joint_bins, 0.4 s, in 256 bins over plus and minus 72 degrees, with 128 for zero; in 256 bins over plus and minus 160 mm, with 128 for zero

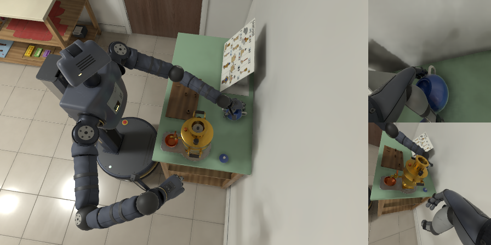R joints 66 71 -32 100 104 -92 -23, 476 -354 332, 0 0 -100, 60 80 0, 34, tips 15 22 125, 23 71 125, 7 71 126, -10 40 66, -21 39 59. L joints 61 11 -52 48 15 -74 65, 743 198 36, 1 0 -100, -82 -57 -1, 96, tips 15 19 119, 21 -112 120, 4 -113 122, -13 -114 118, -28 -110 98. Torso joints 621. Base. Camera 542 -484 1313, -7 40 -92, 98 19 1

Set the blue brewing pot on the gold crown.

128 128 128 128 128 128 128 89 128 128 128 128 128 128 128 128 128 128 128 128 128 128 128 128 128 128 128 128 128 128 235 128 116 132 128 140 132 128 140 131 128 142 131 128 138 134 128 128 128 128
